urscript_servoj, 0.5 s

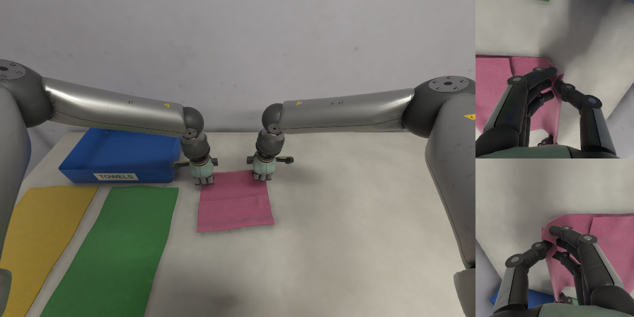R joints 97 21 -115 94 -62 -9 -21, 588 -86 72, 25 2 -97, -97 -6 -25, 4, tips 0 -12 144, 23 0 144, 0 9 146, -23 -2 145. L joints 102 22 -123 100 -58 -8 -11, 575 120 72, 25 1 -97, 97 6 25, 2, tips 0 7 142, 23 -5 144, 0 -12 147, -23 -6 144. Torso joints 740. Base. Head 0 48. Camera 135 0 664, 67 0 -75, 0 -100 0
servoj([1.6903, 0.3649, -2.0001, 1.6484, -1.0792, -0.1547, -0.3602]) # right
rq_move(248) # right
set_thumb([0.000, -0.012, 0.144]) # right
set_index([0.023, 0.000, 0.144]) # right
set_middle([0.000, 0.009, 0.146]) # right
set_ring([-0.023, -0.002, 0.145]) # right
servoj([1.7880, 0.3894, -2.1412, 1.7417, -1.0125, -0.1314, -0.1864]) # left
rq_move(252) # left
set_thumb([0.000, 0.007, 0.142]) # left
set_index([0.023, -0.005, 0.144]) # left
set_middle([0.000, -0.012, 0.147]) # left
set_ring([-0.023, -0.006, 0.144]) # left
set_torso([0.740])
set_base([0.000, 0.000, 0.0000])
set_head([-0.0016, 0.8371])

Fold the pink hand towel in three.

servoj([1.7308, 0.4161, -2.0208, 1.8837, -1.0880, -0.3138, -0.2064]) # right
rq_move(255) # right
set_thumb([0.000, -0.001, 0.139]) # right
set_index([0.023, -0.003, 0.143]) # right
set_middle([0.000, 0.001, 0.144]) # right
set_ring([-0.023, -0.006, 0.143]) # right
servoj([1.8179, 0.4150, -2.1370, 1.9627, -1.0595, -0.3088, -0.0186]) # left
rq_move(255) # left
set_thumb([0.000, 0.000, 0.139]) # left
set_middle([0.000, -0.003, 0.144]) # left
set_ring([-0.023, -0.004, 0.144]) # left
set_base([0.000, 0.000, -0.0001])
